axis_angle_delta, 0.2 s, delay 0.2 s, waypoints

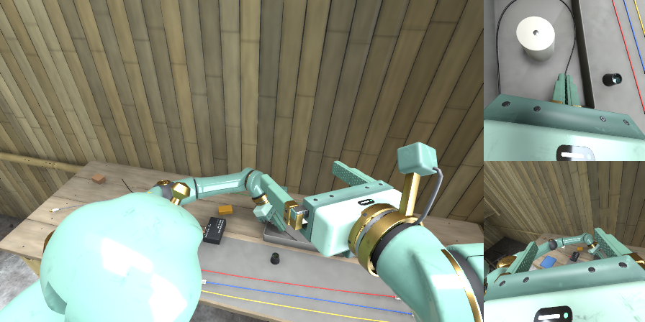R 361 -46 569, 38 90 -20, 91 -40 -10, 110. L 629 155 38, 14 -60 -79, -97 -23 0, 2. Camera 95 -186 823, 55 56 -62, 71 -71 -1

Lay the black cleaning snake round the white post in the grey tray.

right position: 0.0 0.1 0.0; rotation: -0.53 0.84 -0.05 0.4
left position: 0.1 -0.7 -1.6; rotation: -0.72 -0.23 -0.65 3.2; gripper: 0.0
